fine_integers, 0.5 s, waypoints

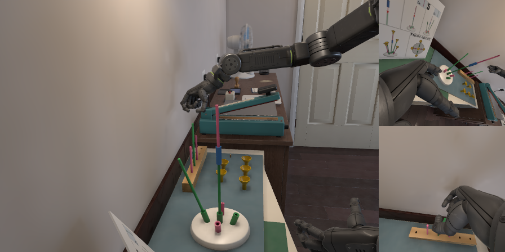R 540 -506 207, 27 42 -87, 81 -59 -4, 12, tips 15 22 90, 14 57 92, 6 36 62, -8 34 55, -18 33 50. L 397 49 191, -22 -96 -15, -88 13 45, 81, tips 13 10 103, 18 -89 104, 3 -90 105, -11 -90 102, -24 -88 86. Base. Camera 678 455 533, -12 -93 -36, -99 15 -5
53999,-50634,20745,-25030,-12581,-6473,1228,1468,2170,9001,1422,5685,9170,565,3631,6191,-812,3428,5492,-1752,3324,5009,39666,4923,19127,13929,-10845,6414,8060,1267,1032,10331,1774,-8902,10426,332,-8952,10525,-1054,-9013,10209,-2363,-8788,8574,0,0,0

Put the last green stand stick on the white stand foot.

52870,-54330,18580,-25795,-11997,-6902,1242,1474,2149,9052,1475,5670,9171,566,3653,6147,-814,3427,5489,-1731,3326,5024,39675,4938,19116,13928,-10839,6415,8060,1262,1029,10332,1776,-8898,10427,332,-8947,10526,-1057,-9014,10208,-2364,-8786,8575,-4,1,0
